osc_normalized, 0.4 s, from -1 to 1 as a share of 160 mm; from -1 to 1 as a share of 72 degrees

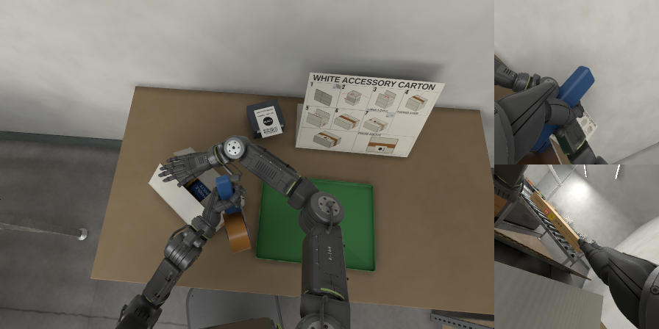R 534 34 163, -1 47 -88, -12 88 47, 25, tips 47 87 63, 23 120 81, 3 128 86, -15 122 82, -34 103 71. L 404 -127 362, 6 -99 16, -100 -4 8, 0, tips 26 -57 86, 17 -41 99, 4 -24 70, -7 -20 70, -18 -28 72. Base. Camera 237 -105 1066, 32 -5 -95, -17 -99 0

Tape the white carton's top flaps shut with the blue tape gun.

[0.002, -0.008, -0.167, -0.015, -0.005, 0.000, 0.39, 0.000, 0.000, 0.000, 0.000, 0.000, 0.000, 0.000, 0.000, 0.000, 0.000, 0.000, 0.000, 0.000, 0.000, 0.000, 0.014, 0.030, -0.046, 0.003, -0.015, 0.050, 1.00, 0.000, 0.000, 0.000, 0.000, 0.000, 0.000, 0.000, 0.000, 0.000, 0.000, 0.000, 0.000, 0.000, 0.000, 0.000, 0.000, 0.000, 0.000]
